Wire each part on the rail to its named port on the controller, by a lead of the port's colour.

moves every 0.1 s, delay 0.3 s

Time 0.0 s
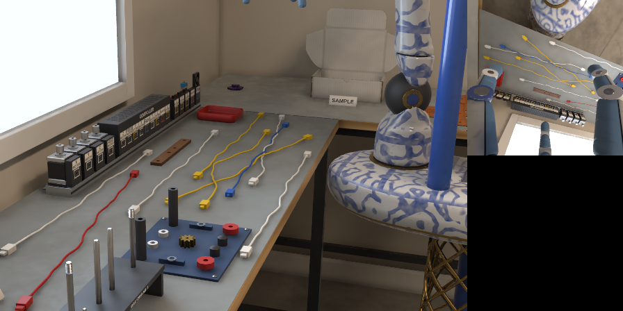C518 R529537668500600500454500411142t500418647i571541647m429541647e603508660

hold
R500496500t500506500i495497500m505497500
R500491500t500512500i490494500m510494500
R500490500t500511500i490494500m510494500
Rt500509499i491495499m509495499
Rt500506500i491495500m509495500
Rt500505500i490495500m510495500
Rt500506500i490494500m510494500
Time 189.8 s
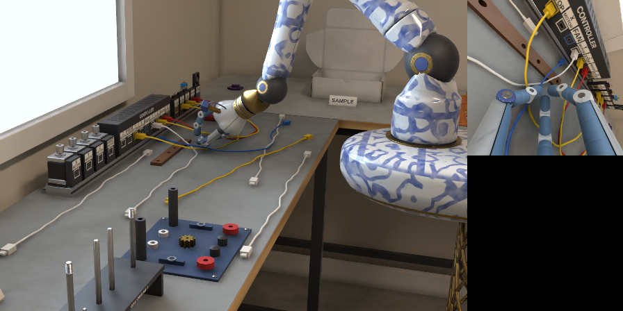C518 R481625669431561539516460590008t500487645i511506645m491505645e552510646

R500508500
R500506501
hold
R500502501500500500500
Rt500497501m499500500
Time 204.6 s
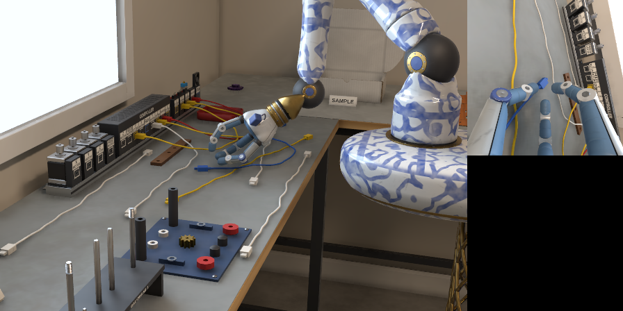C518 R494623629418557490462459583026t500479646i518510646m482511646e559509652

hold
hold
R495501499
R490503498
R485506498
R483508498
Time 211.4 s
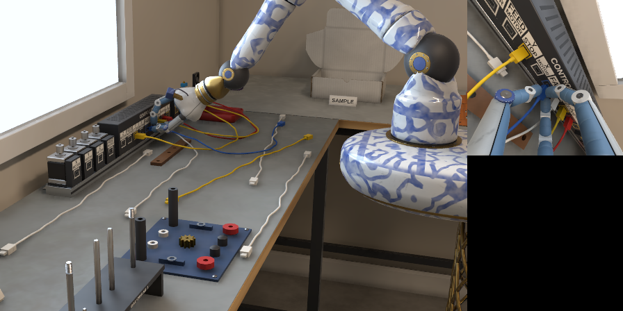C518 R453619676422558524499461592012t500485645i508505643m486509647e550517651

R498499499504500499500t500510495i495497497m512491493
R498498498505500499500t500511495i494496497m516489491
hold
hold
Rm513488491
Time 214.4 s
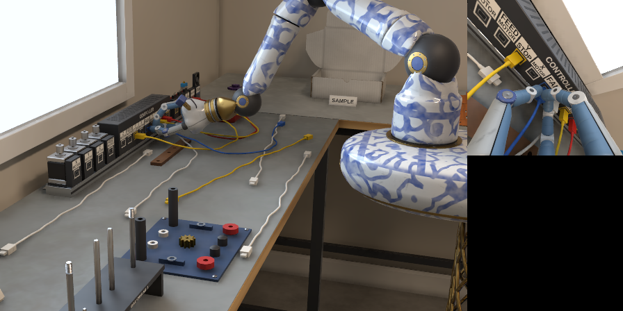C518 R452620676408532524511464593004t500487645i502500640m491511645e551529661

hold
R497500501499500501500
R497503502493500503500
R496505503487500504500
R496502503
R495498501500499500500
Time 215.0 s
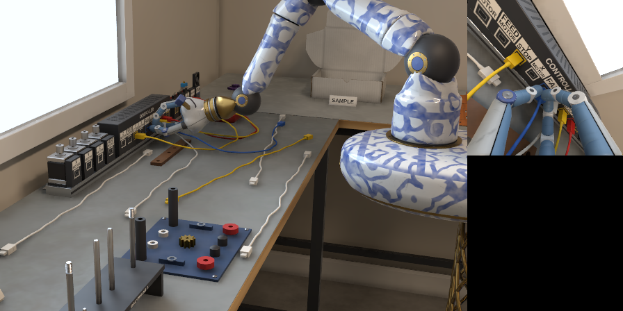C518 R452619676408532524511463592004t500487645i502500640m492511645e550528660

R495499500507500498500
R495501500510500497500
R495503499511500497500
R495503500510500497500
R495500500505500499500
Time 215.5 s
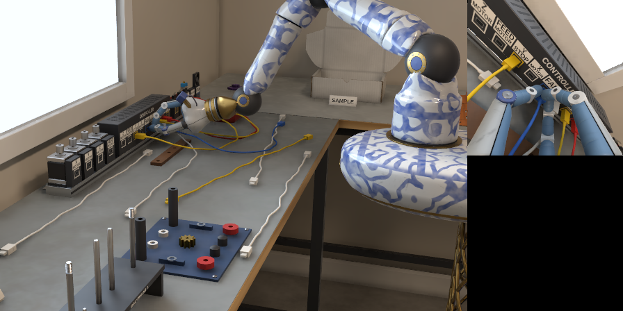C518 R452619676408532521512470595004t500487645i502500640m492512645e552530663

R495498501498500500500
R495498502494500501500
R496500502493500502500
R496501502
hold
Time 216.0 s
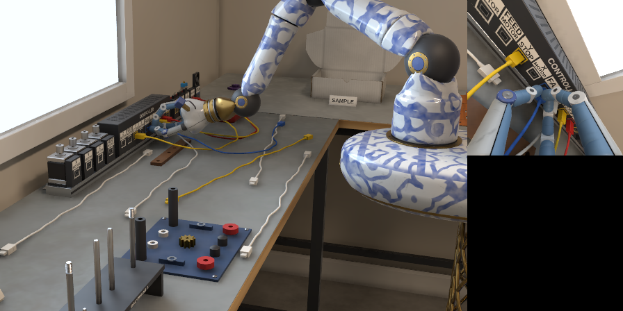C518 R452620676409532525511460591004t500487645i502501640m492512645e550529659

hold
R495504502492500502500
R495507503486500504500
R495503503
R494499502500500500500
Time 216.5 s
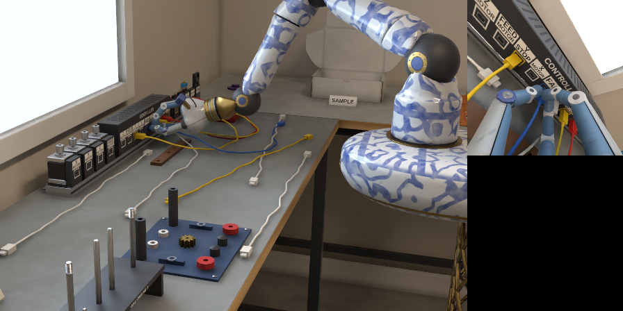C518 R452619676408532523511466593004t500487645i502500640m492512645e551529661

R494499501507500498500
R494502500510500497500
R494504500511500497500
R494504500510500497500
R494501501504500498500
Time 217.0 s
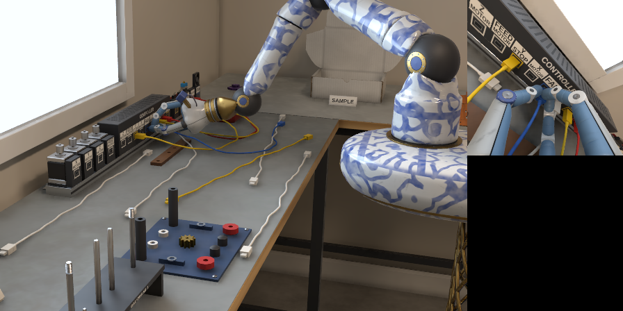C518 R452620676407532521512472595004t500487645i503500640m493512644e552530663

R494498502499500500500
R495498502495500501500
R495500503493500502500
hold
hold
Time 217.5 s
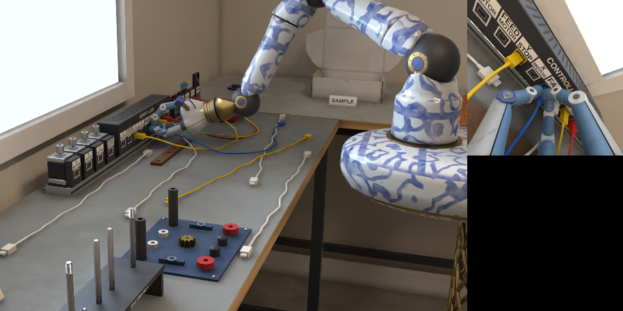C518 R452620676408532524511465593004t500487645i503500640m493512644e551530661

hold
R495505502498499501500
R495507502496499501500
R494504502
R494499502
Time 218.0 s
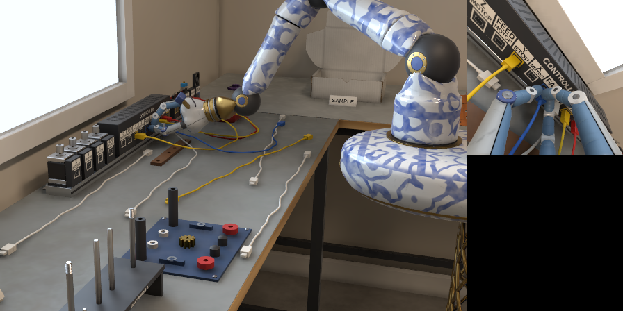C518 R452620676408532522512470595004t500487645i503500640m493512644e552530663

R494502502
R494505502
R494503502
R494499502
hold
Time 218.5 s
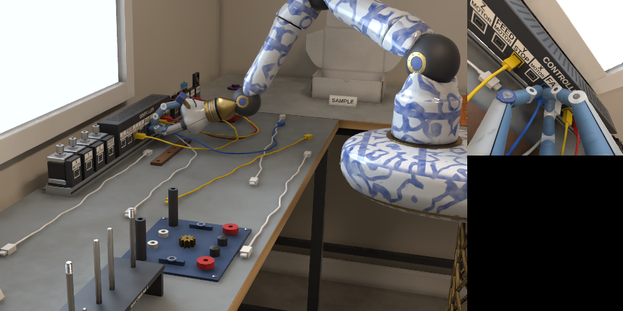C518 R452620676407531520512473596005t500487645i504500641m494512644e553531664

R494500502
R494501502
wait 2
R494504502498500501500
R494506502496500501500
R494503502497500501500
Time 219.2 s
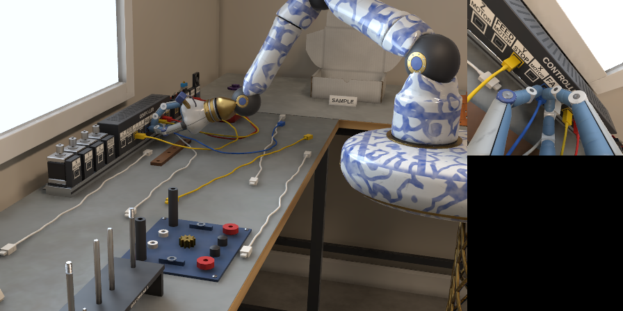C518 R452620676407532520512474596004t500487645i504500640m494512644e553531664

R493499502
R493502502
R494505502
R494503502
R494499502
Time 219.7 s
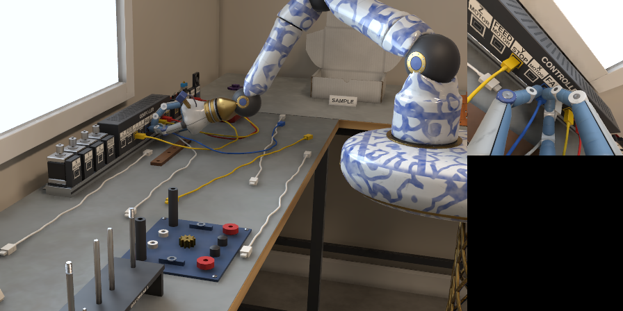C518 R452620676407531519512477597004t500487645i504500640m494512644e554532665

R493502501
R494505501
R494503502
R494499502
hold
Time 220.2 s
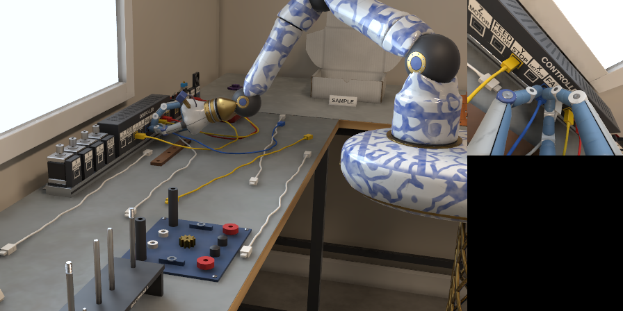C518 R452620676407531519513477597005t500487645i504500640m494512644e554532665

hold
R494501502
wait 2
R494504502499500500500
R493506502498500500500
R493503502
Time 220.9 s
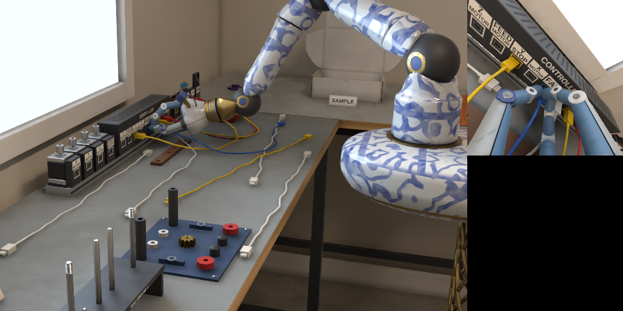C518 R452620676407531519513477597004t500487645i504500640m494512644e554532665

R493499502
R493502502
R493506502
R493503502500499500500
R493500502
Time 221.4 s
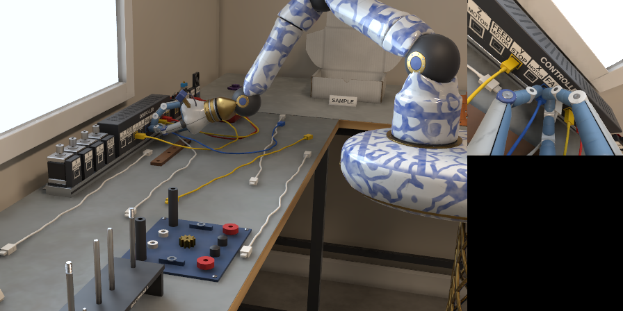C518 R452620676407531519513479597004t500487645i504500640m494512644e554532666

R494502502
R494505502
R493503502
R493499502
hold
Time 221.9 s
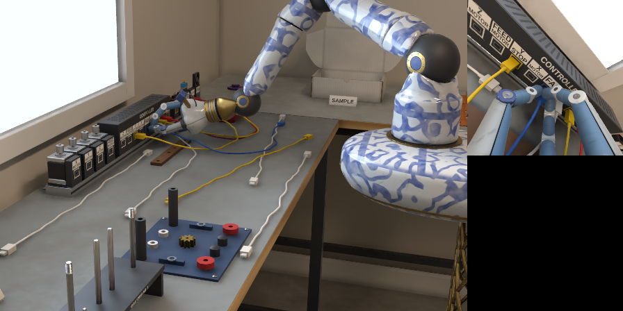C518 R452620676407531519513479597005t500487645i504500641m495512644e554533666

hold
hold
R494501502
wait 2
R493504502499500501500
R493507502
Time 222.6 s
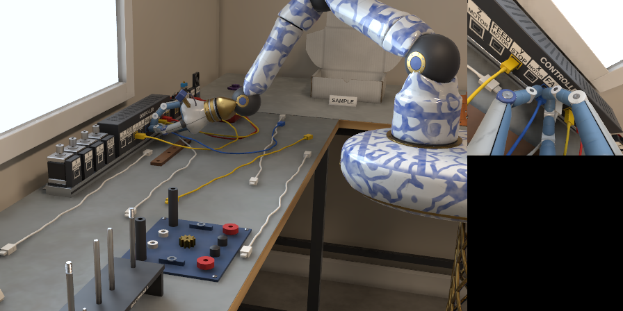C518 R452620676407531519513480597005t500487645i504500641m495512644e554532666

R493503502499499500500
R493499502
R493501502
R493505501
R493503501
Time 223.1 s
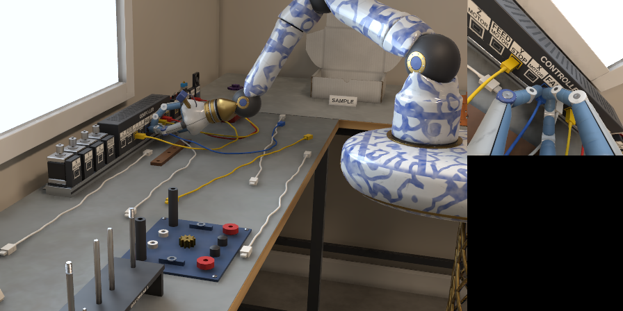C518 R452620676407531518513481597005t500487645i504500640m495512644e554533666

R493499501
R493502502
R493506502
R493503502
R493498501
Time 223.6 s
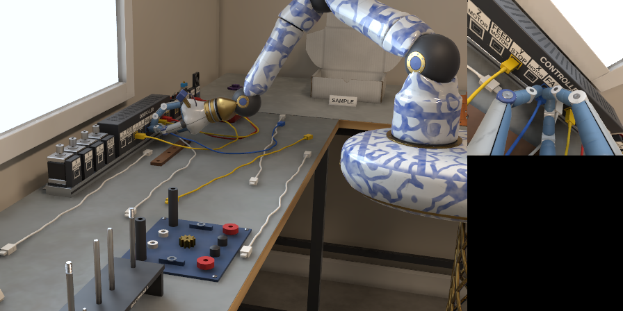C518 R451620676407531518513481597005t500487645i504500641m495512644e555533666

hold
hold
R493501502
hold
hold
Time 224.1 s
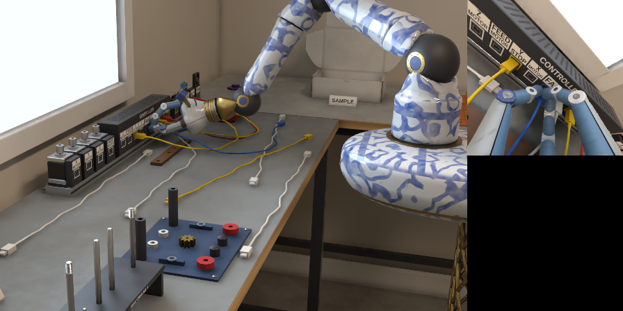C518 R451620676407531518513481597004t500487645i504500641m495512644e555533666

R493504502
R493506501499500501500
R493503501
R492499502
R492501502
R493505501
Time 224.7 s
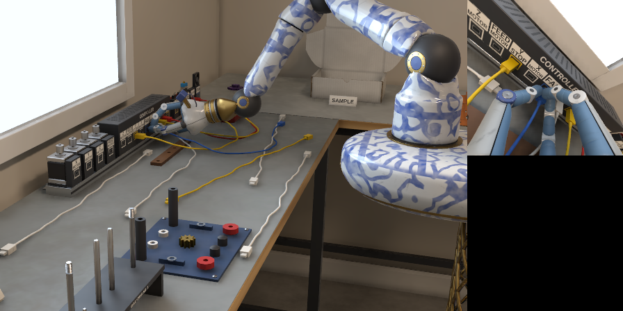C518 R452621676406530518513482598005t500487645i504500640m495513644e554534667

R493503501
R493499501
R492501502
R493505502
R493502502
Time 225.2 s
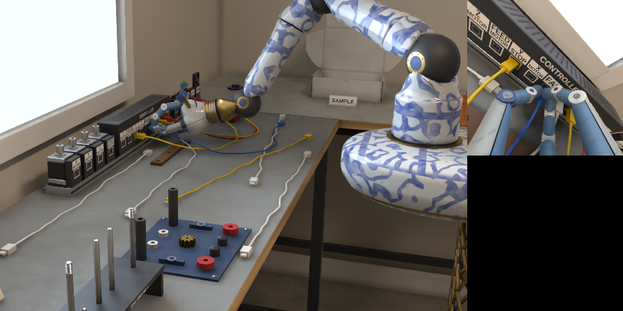C518 R451620676407531518513483598005t500487645i504500640m495513644e555533667

R493498501
hold
hold
R493500502
hold
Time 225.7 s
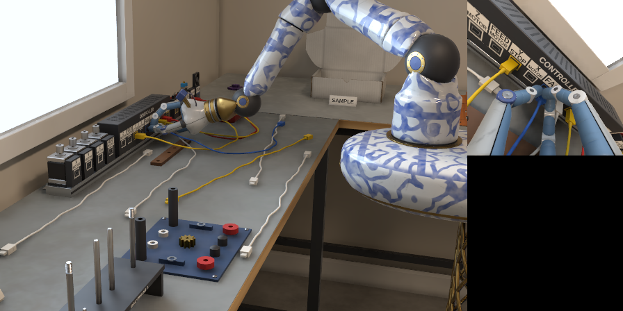C518 R451620676407531518513483598004t500487645i504500641m495513644e555533667

hold
R492504502
R492506501
R492503501
R492499502
R492501502
R492505502500499500500
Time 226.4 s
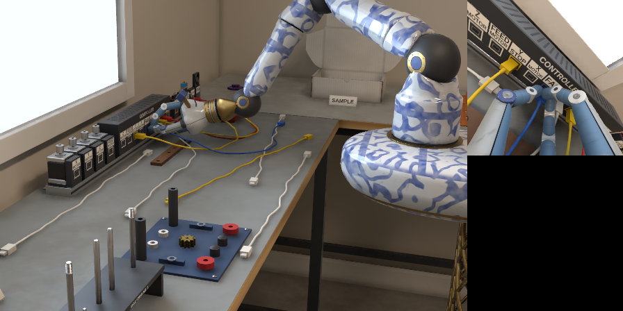C518 R451620676407530518514483598005t500487645i504500640m495513644e555534667

R492503502
R492499502
R492501501
R492505501
R492502502
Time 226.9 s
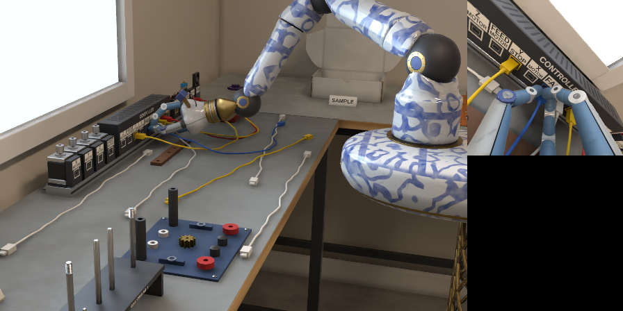C518 R451620676407531518513483598005t500487645i504500641m495513643e555534667

R492498502
hold
hold
R492500502
hold
